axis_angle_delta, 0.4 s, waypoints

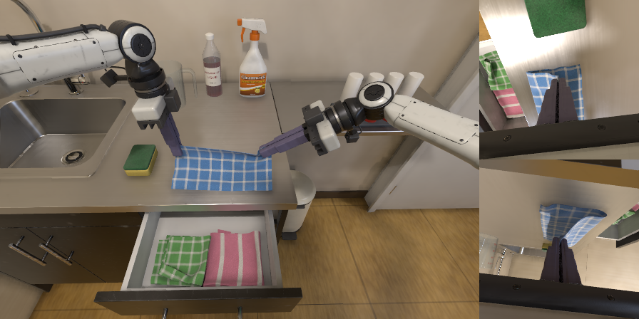R 558 -65 983, 3 82 -57, -100 4 -1, 2. L 563 160 983, 1 -10 -99, 100 -3 1, 2. Base. Head 0 46. Camera 150 0 1371, 70 0 -72, 0 -100 0

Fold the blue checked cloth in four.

right position: 1.2 -0.2 -1.9; rotation: -0.58 0.58 -0.58 0.9; gripper: 0.0
left position: 1.2 0.0 -1.9; rotation: 0.34 0.94 0.06 0.7; gripper: 0.0
base: 0.0 0.0 0.0
head: 0.0 -0.1
